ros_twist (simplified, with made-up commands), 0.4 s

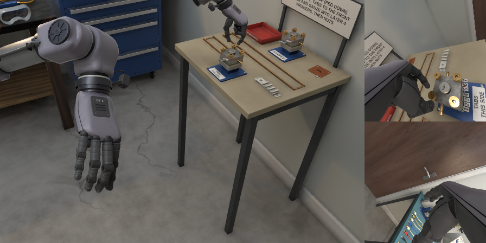R 338 -368 292, -13 -48 -87, 90 -42 10, 96, tips 15 -12 123, 26 105 124, 5 106 125, -16 106 122, -40 102 103. L 243 542 122, -1 -1 -100, -97 -23 1, 15, tips 15 -25 124, 22 -67 125, 5 -43 74, -11 -40 66, -27 -38 60. Base. Camera 700 -662 797, -37 65 -66, 86 52 3

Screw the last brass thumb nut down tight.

right_twist: {linear: {x: 0.000, y: 0.000, z: 0.000}, angular: {x: 0.00, y: 0.00, z: 0.00}}
right_gripper: {position: 0.096}
right_thumb: {thumb_x: 0.000, thumb_y: 0.000, thumb_z: 0.000}
right_index: {index_x: 0.000, index_y: 0.000, index_z: 0.000}
right_middle: {middle_x: 0.000, middle_y: 0.000, middle_z: 0.000}
right_ring: {ring_x: 0.000, ring_y: 0.000, ring_z: 0.000}
right_little: {little_x: 0.000, little_y: 0.000, little_z: 0.000}
left_twist: {linear: {x: 0.000, y: 0.002, z: -0.001}, angular: {x: 0.01, y: -0.02, z: 1.10}}
left_gripper: {position: 0.015}
left_thumb: {thumb_x: 0.000, thumb_y: 0.000, thumb_z: 0.000}
left_index: {index_x: 0.000, index_y: 0.000, index_z: 0.000}
left_middle: {middle_x: 0.000, middle_y: 0.000, middle_z: 0.000}
left_ring: {ring_x: 0.000, ring_y: 0.000, ring_z: 0.000}
left_little: {little_x: 0.000, little_y: 0.000, little_z: 0.000}
cmd_vel: {linear: {x: 0.000, y: 0.000}, angular: {z: 0.000}}
